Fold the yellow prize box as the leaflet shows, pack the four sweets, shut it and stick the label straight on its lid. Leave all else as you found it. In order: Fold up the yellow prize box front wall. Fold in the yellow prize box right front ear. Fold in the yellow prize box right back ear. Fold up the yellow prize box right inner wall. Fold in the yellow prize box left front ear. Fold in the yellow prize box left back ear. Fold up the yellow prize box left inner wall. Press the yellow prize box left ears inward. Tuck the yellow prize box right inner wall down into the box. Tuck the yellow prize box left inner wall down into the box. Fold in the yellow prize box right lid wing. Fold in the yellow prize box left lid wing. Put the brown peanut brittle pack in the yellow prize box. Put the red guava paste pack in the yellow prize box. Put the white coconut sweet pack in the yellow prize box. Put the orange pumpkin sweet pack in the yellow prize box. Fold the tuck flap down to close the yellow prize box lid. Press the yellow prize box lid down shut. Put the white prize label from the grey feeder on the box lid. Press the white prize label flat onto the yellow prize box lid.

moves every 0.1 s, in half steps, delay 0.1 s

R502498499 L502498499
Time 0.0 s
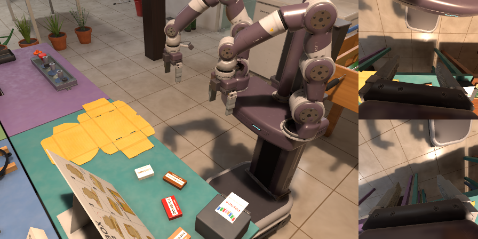C537 R494660545500600499551500414094e548560535 L540648465500600500551500414094e601558453

R502494499 L502494499
R502480499e500482500 L502482499e500482500
R502462499e500464500 L502464499e500464500
R502450499e502454499 L502450499e502454499
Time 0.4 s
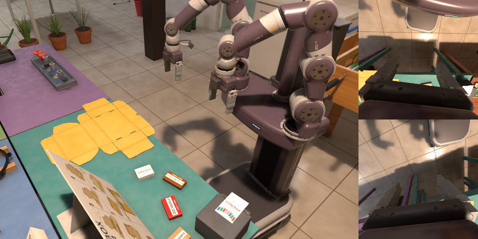C537 R494656545499600499551500414094e549557535 L540644465500600500551500414094e601554453

R502448499e504456499 L502446499e504456499
R502448499e504454499 L502448499e504454499
R502450499e500452500 L502452499e500454500
R502454499e498454501 L502456499e498456501
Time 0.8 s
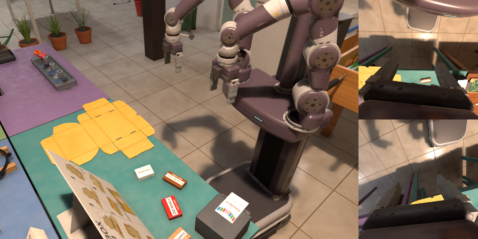C537 R494645545500600499551500414094e549547535 L541633465500600500551500414094e601544453

R501462497e494456500 L502462499e496458501
R501476497e492468501 L501478497e494468500
hold
L502498499
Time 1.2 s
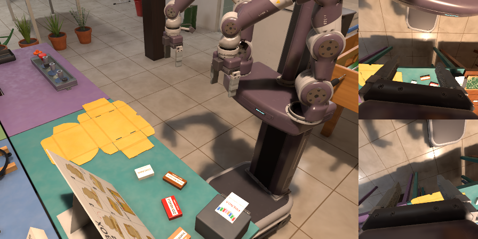C537 R494640545500600499551500414094e548540535 L540628465500600500551500414094e600537453

hold
hold
hold
B501498500
B503492502
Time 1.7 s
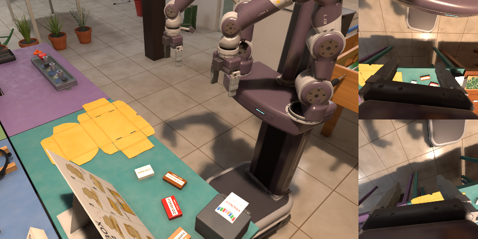C537 R494640545500600499551500414094e548540535 L540628465500600500551500414094e600538453

B506483504
B510473505
B513464506
B516456508
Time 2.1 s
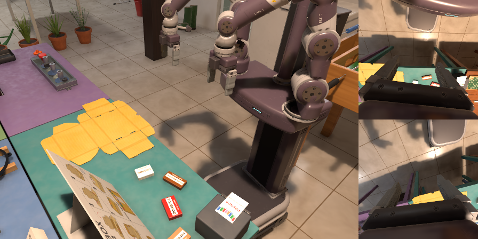C537 R485640550499600500552500415094e539540541 L533628471499600500552501415094e593538460

R497502503 B519450510
B522444511
B523439512
B524436512
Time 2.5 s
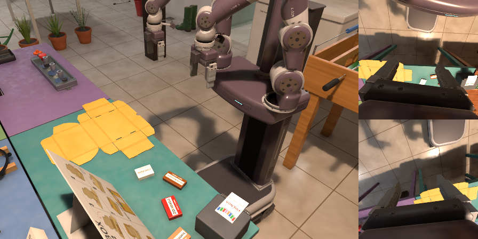C537 R467640560499600499554500416094e518540555 L517628482500600500554500416094e574538475

B525434513
B525434513
B524435512
B524436512
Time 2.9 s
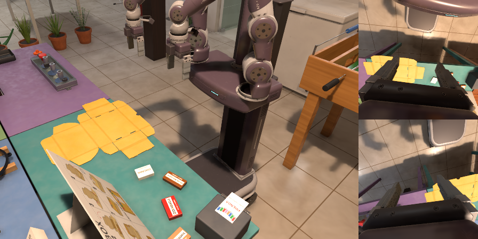C537 R442640574500600499557500418094e493540570 L494628498500600500557500418094e552538492

B523440511
B520445511
B518451509
B516458508
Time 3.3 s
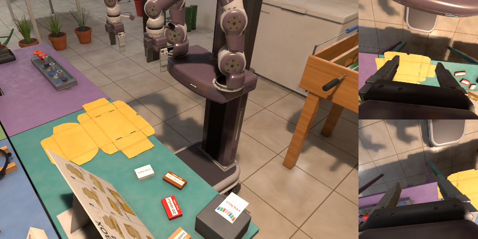C537 R416640586500600499560500420094e471540582 L471628512500600500560500420094e533538507

B513467506
B509475505
B506484503
hold
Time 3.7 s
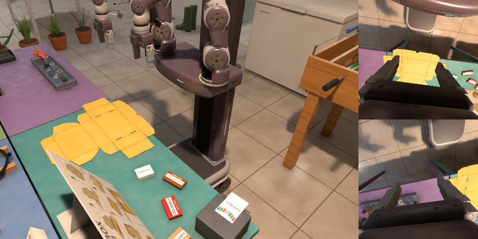C537 R406640590500600499561500421094e461540588 L462628517500600500561500421094e523538513

hold
hold
hold
hold
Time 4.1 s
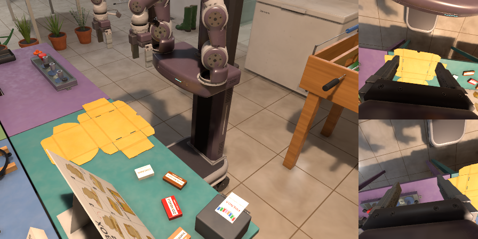C537 R406640590500600500562500421094e460540588 L462628517500600500561500421094e523538513

hold
hold
hold
R513498478501484502466 L490500485501516502476
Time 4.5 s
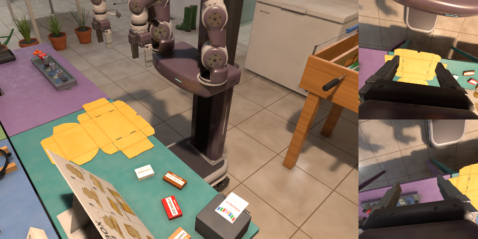C537 R406640591500600499561500421094e460540588 L462628517500600500561500421094e523538513

R523498456501468504500 L472500473500532506500
R534500435500462504500 L458502459500538506500
R540500422500462504500 L450506451500538506500
R543502414500460504500 L446510446500538506500
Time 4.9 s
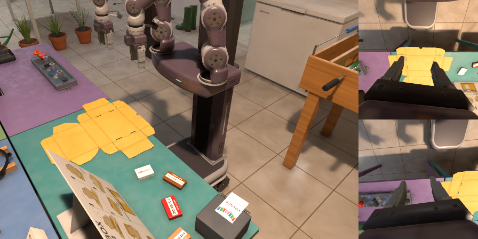C537 R412640578497600500579503439060e467539585 L454629510496600501540503408070e517539511

R543506414500460504500 L446512446501538508500
R546508415500460504500 L447518448501540508500
R546510415500460504500 L446524451499540509500
R544512416499460503500 L448530452499538507500
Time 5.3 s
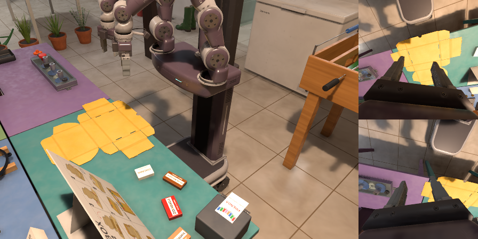C537 R419642563493600500592506460060e471539583 L444632500493600504516505401070e507543507

R544516416497460503500e494500481 L452534455500538506500
R544520416497460503500e490500474 L454542456501538508500
R543524418500460504500e487506467 L458548459499538509500
R543530418500462504500e485512458 L462554464499538509500
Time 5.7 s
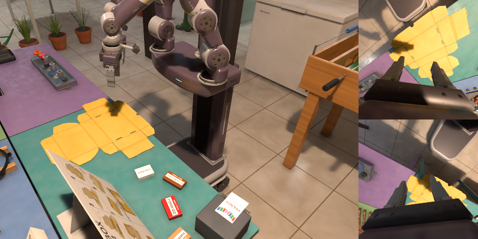C537 R429647543490599498599510492060e470539577 L432641490489599507484505401070e496549501

R541534421499462503500e485514452 L467558470501538508500
R539542426497460503500e484518444 L472564474501538508500
R538550429497460503500 L478568478499538507500
R535560436499460503500 L483570483499538507500
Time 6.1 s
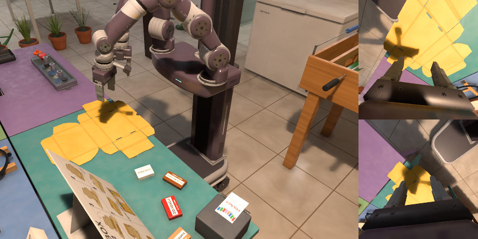C537 R436654529488599496598513516060e466543565 L426653484487599511460505408070e487558495

R531568444499460503500 L486572486501540508500
R526578457499460503500 L490576491501538508500
R520582468498460505500 L493574494501538508500
R514574481498460505500 L497564499501538508500
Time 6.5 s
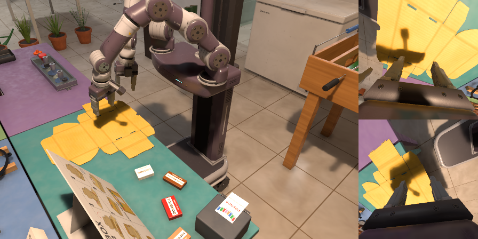C537 R442671518486599492587516546060e463553550 L423671481486598516433503426070e479568490

R510558492499464503500 L500548500500536506500
R506532500498478501500 L503526501500522504500
L501508502499508503500
R501500502498498501500
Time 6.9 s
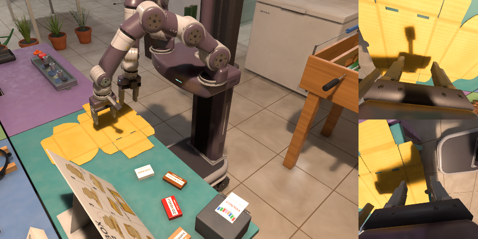C537 R443680517487599489578517560060e461559546 L423678481486597518421500438070e477572488

hold
hold
hold
hold
R503498501 L503496501
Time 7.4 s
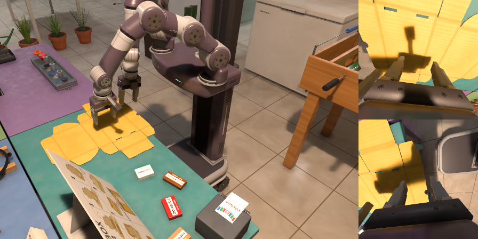C537 R442680517486598489577517561060e461559547 L423678481486597518421500438070e477572488

L503496503
hold
L503498501
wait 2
R498508501 L499518503
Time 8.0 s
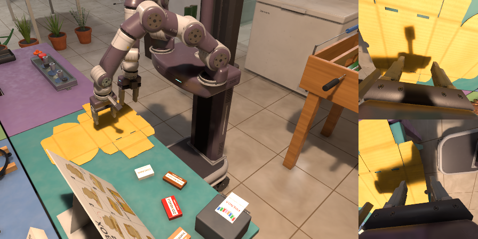C537 R443679517486598489578517561060e461559547 L423677481486597518421500438070e477572489

R496520501 L496538506
R494530502 L492548507500498500500
R494532502500498500500 L491544506
R494530500 L497534503
